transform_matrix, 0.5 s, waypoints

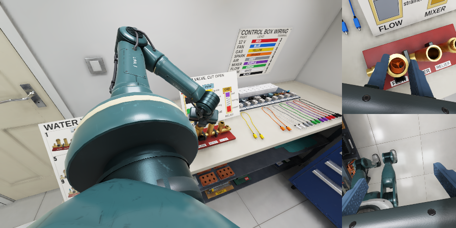R 308 -280 368, 0 0 -100, 0 -100 0, 110. L 336 447 133, 26 42 -87, 86 -52 1, 33. Base. Head 71 38. Camera 57 81 533, 26 74 -62, 95 -33 0
right matrix: 1.000 0.000 0.000 0.308 0.000 -1.000 0.001 -0.280 0.000 -0.001 -1.000 0.368; gripper: 0.110
left matrix: 0.449 0.855 0.258 0.336 0.747 -0.518 0.416 0.447 0.489 0.006 -0.872 0.133; gripper: 0.033
base: 0.000 0.000 0.000
head: 1.238 0.667

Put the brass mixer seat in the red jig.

right matrix: 1.000 0.000 0.000 0.309 0.000 -1.000 0.001 -0.280 0.000 -0.001 -1.000 0.368
left matrix: 0.436 0.864 0.250 0.333 0.758 -0.503 0.416 0.454 0.485 0.008 -0.874 0.151; gripper: 0.032
